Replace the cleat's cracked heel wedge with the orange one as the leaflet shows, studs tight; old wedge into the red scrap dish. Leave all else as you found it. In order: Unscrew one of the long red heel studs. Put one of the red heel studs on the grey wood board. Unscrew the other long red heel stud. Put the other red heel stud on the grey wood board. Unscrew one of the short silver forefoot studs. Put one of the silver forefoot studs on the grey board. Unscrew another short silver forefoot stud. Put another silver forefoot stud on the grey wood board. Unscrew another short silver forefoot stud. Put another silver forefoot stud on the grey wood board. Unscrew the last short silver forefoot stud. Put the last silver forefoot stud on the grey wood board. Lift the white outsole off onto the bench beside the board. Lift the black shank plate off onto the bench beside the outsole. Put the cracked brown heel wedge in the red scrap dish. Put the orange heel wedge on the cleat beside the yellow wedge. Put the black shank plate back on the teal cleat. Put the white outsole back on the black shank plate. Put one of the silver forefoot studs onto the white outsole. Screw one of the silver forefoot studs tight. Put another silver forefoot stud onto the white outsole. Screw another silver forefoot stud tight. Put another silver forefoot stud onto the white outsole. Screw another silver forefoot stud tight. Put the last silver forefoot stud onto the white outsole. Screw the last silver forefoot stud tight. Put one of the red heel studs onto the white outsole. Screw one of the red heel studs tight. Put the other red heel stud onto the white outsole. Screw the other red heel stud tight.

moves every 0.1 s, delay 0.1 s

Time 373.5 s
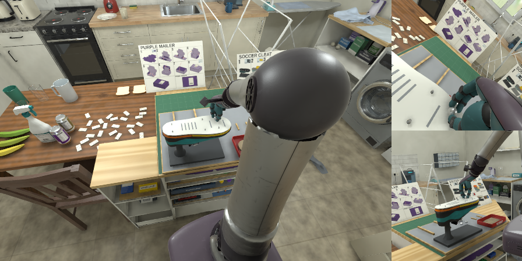C549 R527634391500600499479501598010t514533624i524559625m506558625r490542556l478542551e532530294

R499500498501531499500
R499499498500531499500
R499500498500533499500
R500499499500535499500
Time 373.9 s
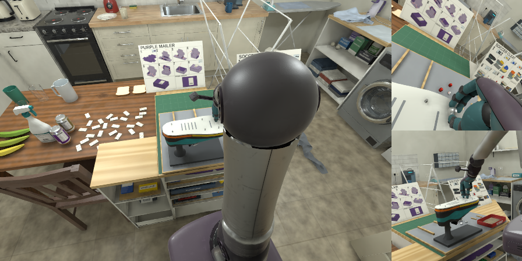C549 R526634391499600499515501599010t514534624i524559625m506558625r490543555l478542551e523530292

R500499499501537499500
R500499499501542499500
R500499499500552499500
R500499499500561499500e432532518
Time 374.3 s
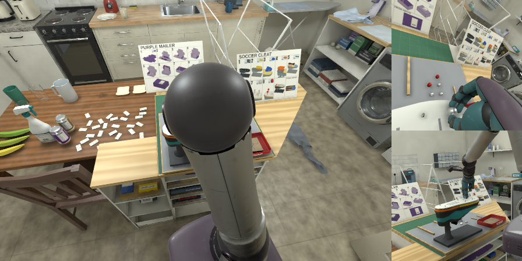C549 R526634391499600500555501583010t514533624i524559625m506558625r490543555l478542551e508533292

R499499499500567498500
R499499499500569498500t504509498i498493498m500496499
R499499499500570499500
R500499499500571500500
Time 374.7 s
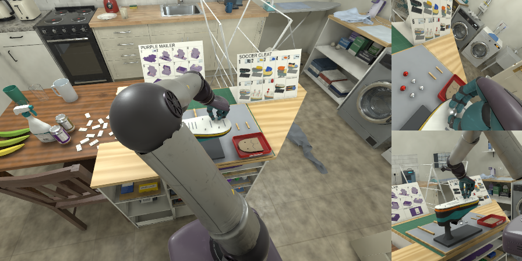C549 R527634391500600500597500525010t515533624i524559626m506557625r490543555l478542551e488544300

R500499499499571500500
R500500500499571500500
R500500500499570500500
R500500500499562501500
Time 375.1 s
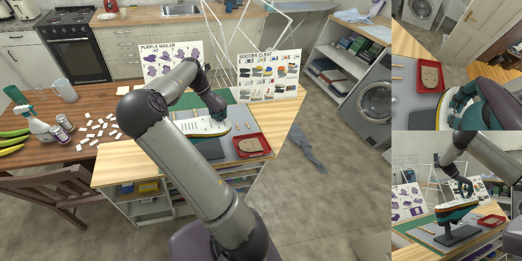C549 R526634391500600501585500448010t515533624i524559626m506557625r490543555l478542551e480559316

R500499499499542501500
R501499499
hold
Rt502506498i499494498m500499499
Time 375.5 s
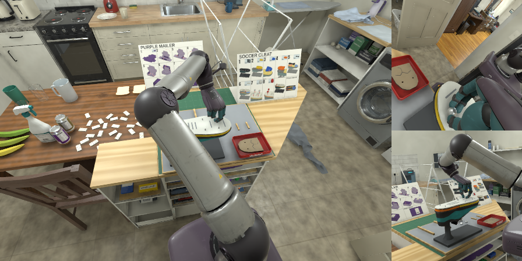C549 R526634390501600500554500416010t516533624i524559626m506557625r490543555l478542551e483567329

hold
Rr500500501
Rt501507498
hold
R502499500
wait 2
R502498500t501506499i499495498m500499500
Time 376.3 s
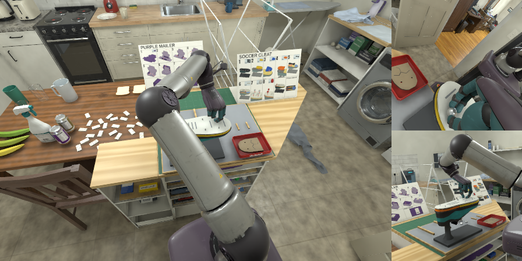C549 R526634391500600500553500415011t515532624i524559626m506557625r490543556l478542551e484567330

R502497500500499500500t501502499i500498499
R502497500500494500500t500499500i500501500m500501500
R502498499500486500500t500497500i500503500m500503500
R502499499500468500500t500496500i500504500m500504499
R501500499500451500500
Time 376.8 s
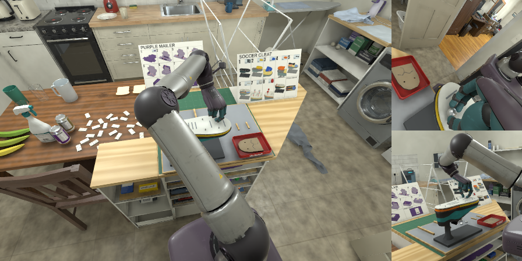C549 R527633391500600500560500420015t515531624i524561626m506560625r490543556l478542551e483566328

R500499499500438500500t500499500i500504500m500504500r500499501l500499501
R500499498500432500500r500499502
R501499499500430499500r500497504l501498505
R501499499500429499500r500498507l500499503
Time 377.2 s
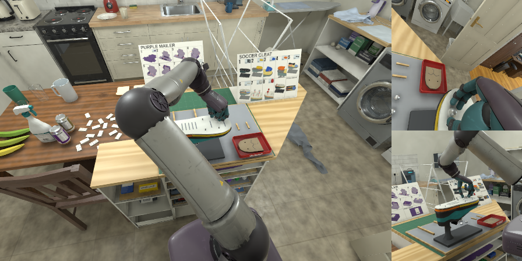C549 R527633391499600500597501474021t515529624i524565625m506564625r490542558l478541552e480557315

R500500499500429499500l501499506
R500500499500428500500r500500504
R500501498500428500500r500500502l501499504
R500501498501430500500r500500502
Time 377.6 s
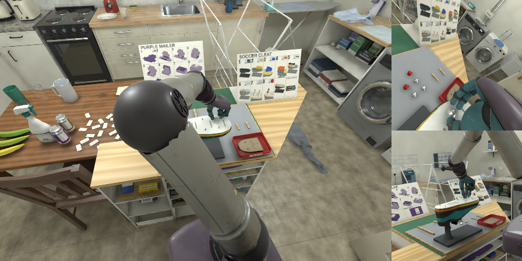C549 R527633391500600499586501551021t515529624i524565625m506564625r490540564l479539558e490543299

R500500498501441500500
R500499499502453500500
R500498499502463500500
R500498499501467501500
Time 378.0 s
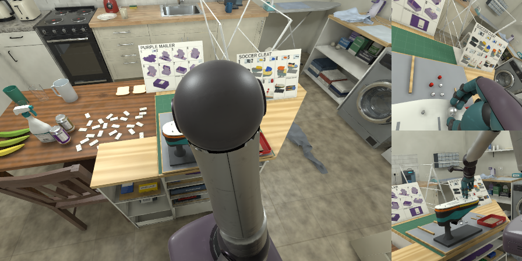C549 R526634391500600499538501593021t515529624i524565625m506564625r490540566l479539559e511532292

R501498499501468501500
R502497500501469501500
R502497500501469500500
R501498499501469500500
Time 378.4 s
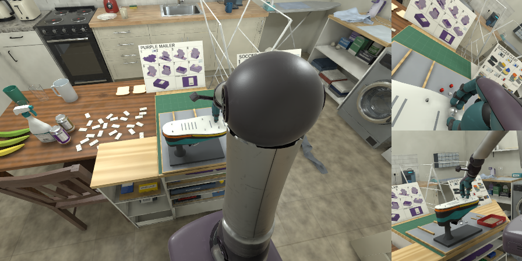C549 R526634391500600499503501600021t515529624i524565625m506564625r490540566l479539559e524530292

R501498499501469500500
R501499499501464501500
R501498500501457501500
R501498500501451501500e522507525
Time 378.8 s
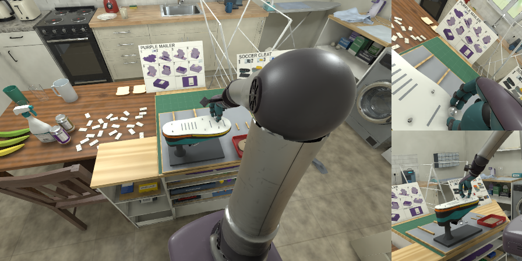C549 R526634391501600499467501594021t515529624i524565625m506564625r490540566l479539559e533530294

R500498501501443501500
R500499500500436501500
R501500499500432501500
R502500499500430501500
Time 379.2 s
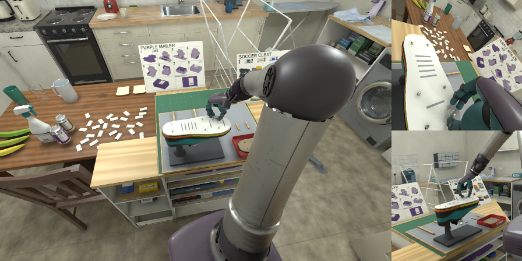C549 R526633391501600500412501548021t515529624i524565625m506564625r490540566l479539560e542535307

R502500498500429501500
R502500498499429500500
R503501498499429499500
R502501498499429499500
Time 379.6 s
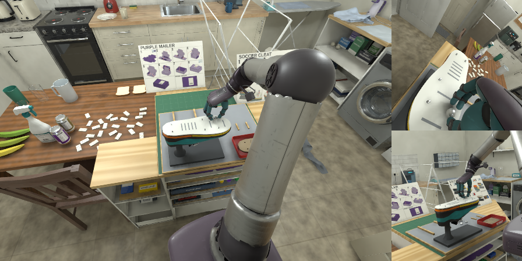C549 R526633391500600501402500481021t515529624i524565625m506564625r490540566l479539560e548542319

R502501498499429499500
R502501499499434499500
R501500499499453499500
hold
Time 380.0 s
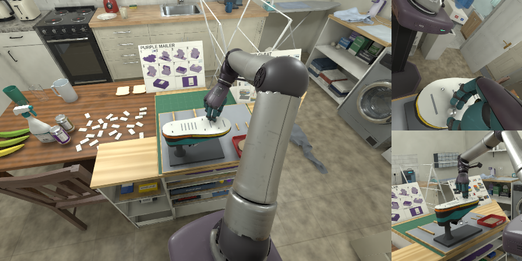C549 R526633391498600501443500418021t515529624i524565625m506564625r490540566l479539560e548551332

R501500499499490498500
hold
hold
Ri500498500
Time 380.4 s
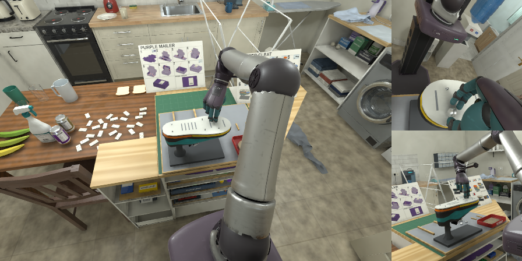C549 R526633391500600500455500411021t515529624i524565625m506564625r490540566l479539560e546554335

R500500499t500504500i500495500m500496500
R500501499i500495500
Ri500494500m500496501
Rt500503501i500494500m500496501
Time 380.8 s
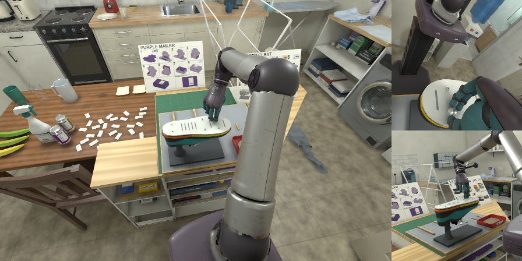C549 R526634391500600500455500411013t515532624i524560626m506561625r490540566l479539560e546554335

R500500498500501500500t500499500i500494500m501500500
R500500499500502500500t500504499i499497499m500498498
R500500499500507500500t501511496i498496498m500495497r500500497l500500498
R500500499500514500500t501514495i498496497m499494497
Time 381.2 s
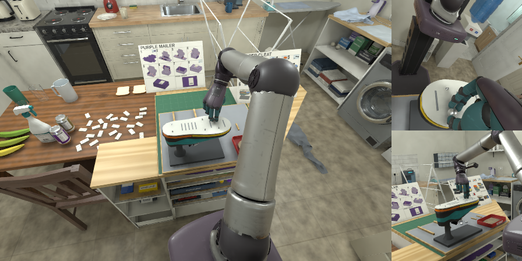C549 R526634391500600500454500411012t515532624i524558626m507560625r490540566l479539559e546554335

R500499499500532500500t501510497i499496498m499496498r500500497l501500497
R500499499501549500500i499495498r500500497l501501497e507482477
R500499499501562500500r500500497
R500499499501568500500r500500497l500500498
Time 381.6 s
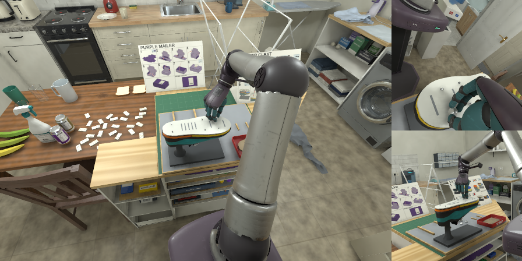C549 R526634391501600500425500434010t515534624i524559625m506559624r490540562l479539556e548551332

R500499499500570501500r500500497l500500498
R501499499500570501500t501510497m500496499l500500498
R501499499500570501500i499494498r500501497l500501498
R501499499501570500500t502512497m500496499l500501498
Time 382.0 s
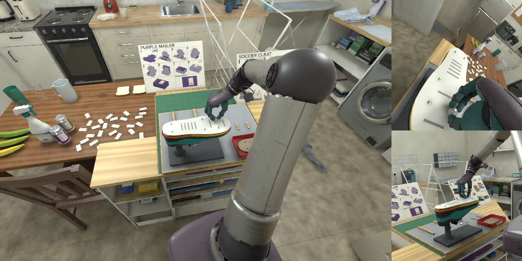C549 R526634391500600499400500506010t515534624i524558625m506559624r490540559l479540553e547541318

R501499499501571500500t502513496i498493498m500495498
R501499499501569499500r499501499l500501499
R501499499501562500500t502514496i498492498m500494498l500501499
R501500499501552500500i499491497r499501499
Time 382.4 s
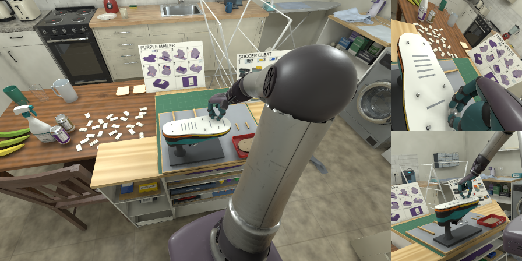C549 R526634391500600499434501575010t515534624i523558625m506559625r490541557l478541552e540533303

R502500499501546500500
R501500499501540499500
R501500499501536499500
R501500500501533500500
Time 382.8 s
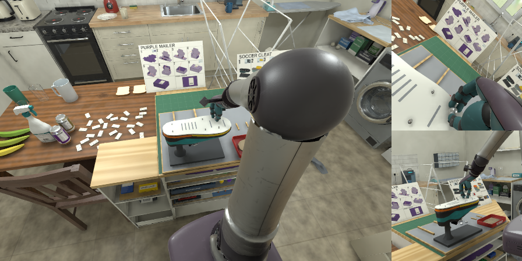C549 R527634391500600499480501598009t515535624i525558626m506559625r490542556l478542551e533530294

R501500500501531500500
R501500500500531500500
R501500500500533500500
R502500500500535499500e452508500
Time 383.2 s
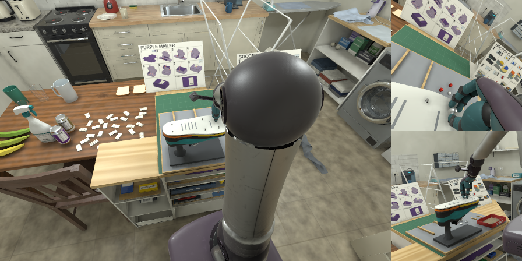C549 R526634391499600499515501599009t515535624i525558626m506559625r490542556l478542551e524530292

R502500499500537499500
R502499499500541499500
R502499499500550499500
R502499499500560499500
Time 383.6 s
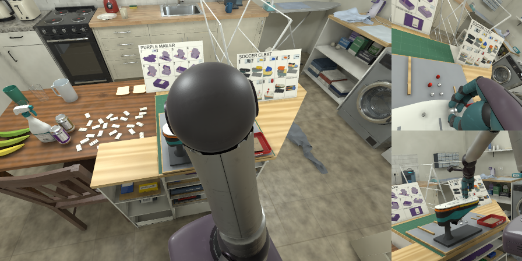C549 R526634391499600499554501584009t515535624i525558625m506559625r490542556l478542551e509533292

R502500499500567498500
R502500499500570498500
R501500499500571499500
R501500499499571500500
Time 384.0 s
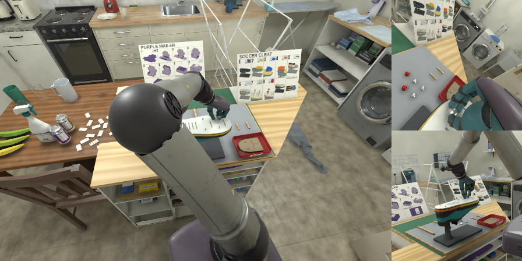C549 R527634391500600501596500527009t515534624i525557625m506558625r490542556l478542551e488544299

R501501498499571500500t503515495r500501500
R501503498499571501500t503509497i499498499m500498499
R500504498498571501500t503505498i499501500m501499499r500500502l501500501
R501504499498565501500t504504499r500499503l501499503
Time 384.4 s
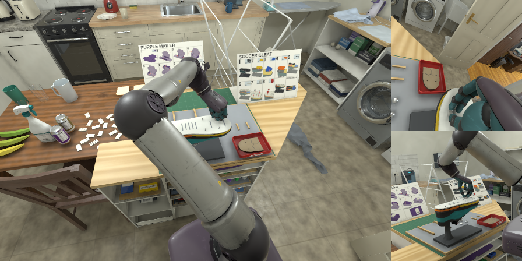C549 R527633391501600502587500450005t513536623i524554624m506558625r490542556l478542551e479559316

R501504499498545501500
hold
hold
R500503498r500500501l500500501
